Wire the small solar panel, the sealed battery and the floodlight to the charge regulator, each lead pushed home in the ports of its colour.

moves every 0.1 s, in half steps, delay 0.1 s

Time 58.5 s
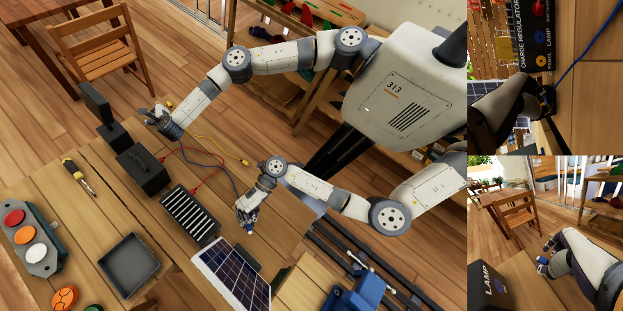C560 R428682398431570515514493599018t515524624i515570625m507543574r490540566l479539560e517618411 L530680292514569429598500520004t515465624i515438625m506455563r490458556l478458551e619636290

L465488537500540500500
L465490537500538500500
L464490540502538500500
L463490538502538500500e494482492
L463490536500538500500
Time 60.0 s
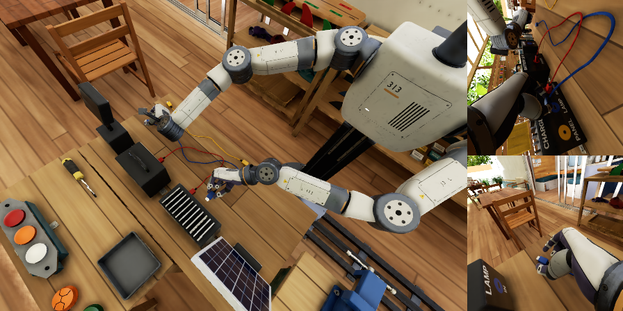C560 R428682398431570515514493599018t515524624i515570625m507543574r490540566l479539560e517618411 L499674315452570447573500432004t515465624i515438625m506455563r489458556l478458551e612623289

L498500498
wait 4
Lt501483494r500499499
hold
hold
L500514498
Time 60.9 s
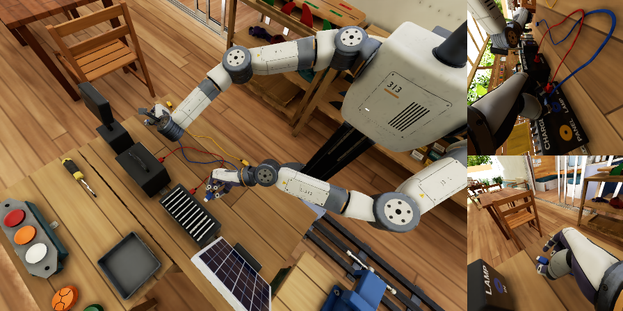C560 R428682398431570515514493599018t515524624i515570625m507543574r490540566l479539560e517618411 L499674314451570448573500432004t515465624i515438625m506455563r490457556l478458551e612623289

L500528496500502500500
L498534496
L496530494500502502500
L494522492
L492514488e500512510
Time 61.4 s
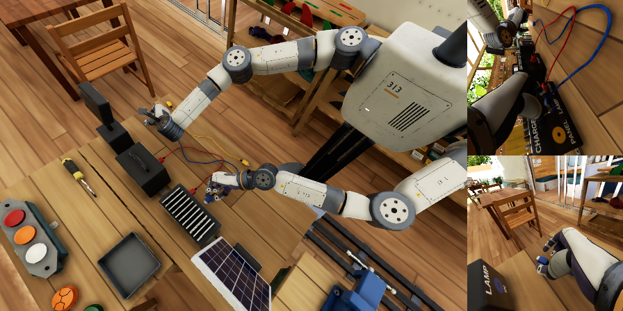C560 R428682398431570515514493599018t515524624i515570625m507543574r490540566l479539560e517618411 L498680314451570448573500431004t515465624i515438625m506455563r490457556l478458551e612626291

L488506488e496506512
L490504488e494500508
L490500490e494496506
L494500492
L496500492498502498500
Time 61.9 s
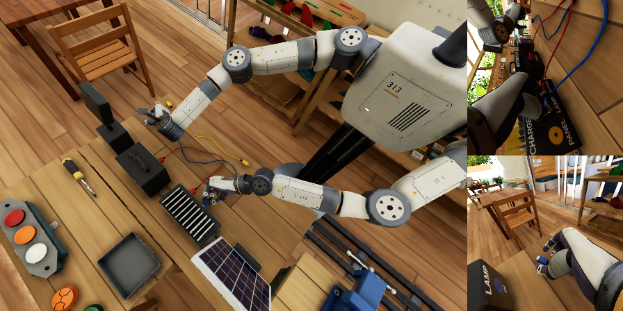C560 R428682398431570515514493599018t515524624i515570625m507543574r490540566l479539560e517618411 L495682311450570448573501431004t515465624i515438625m506455563r490457556l478458551e611627293

L496500492
L496500492498502498500
hold
hold
hold
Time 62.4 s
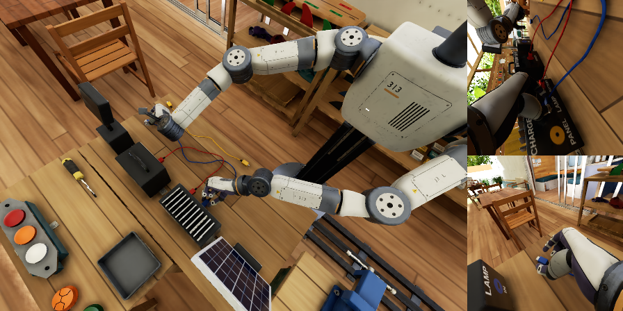C560 R428682398431570515514493599018t515524624i515570625m507543574r490540566l479539560e517618411 L495681310450570448571499430004t515465624i515438625m506455563r490457556l478458551e611625294

L495504486498502498500t502475490i505525489
L493506480496506496500t503471487i506529486e494494504
L491506472492508494500i506530486e492490506
L487506465492508492500t502470487e490490512
L484506461492508492500t501471487
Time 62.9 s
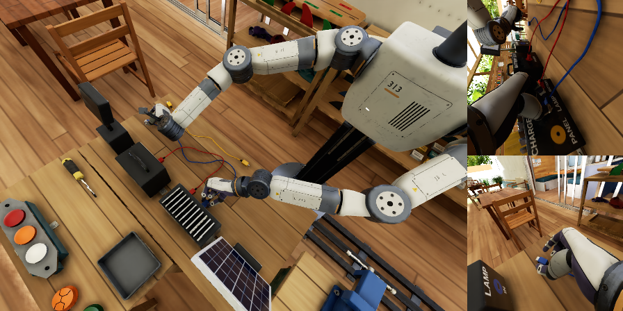C560 R428681399430570515515494599018t515524624i515570625m507543574r490540566l479539560e517618411 L494682309450570449568495427003t517465624i516439624m506455563r490457556l478458551e609624295

L484508457494506494500t501470486i505529487
L491506464494504496500
L493506464
hold
L493508470
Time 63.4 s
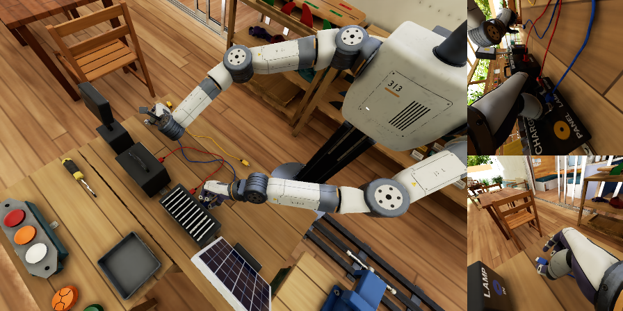C560 R428681399430570515515494599018t515524624i515570625m507543574r490540566l479539560e517618411 L493682307449570450563491423002t520463623i517437625m506455563r490457556l478458551e608622297

L495506482502490502500
L498506492506484508500
L500506494506486508500
hold
hold
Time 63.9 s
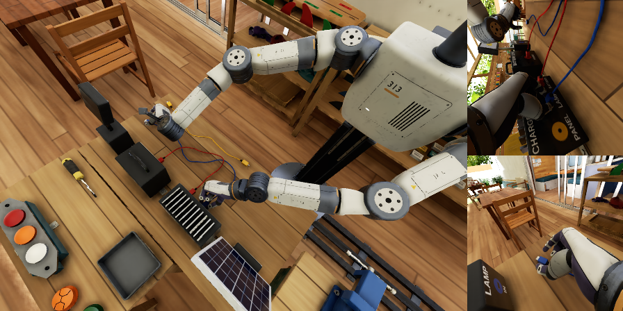C560 R428682398431570515514493599018t515524624i515570625m507543574r490540566l479539560e517618411 L493682307450570449569496427002t519463623i517437626m506455563r490457556l478458551e609624295

hold
L500504492t500485494i501517494
L500504494t500499500i500500501
Lt500502500i500498500
Lt500504500i501496500
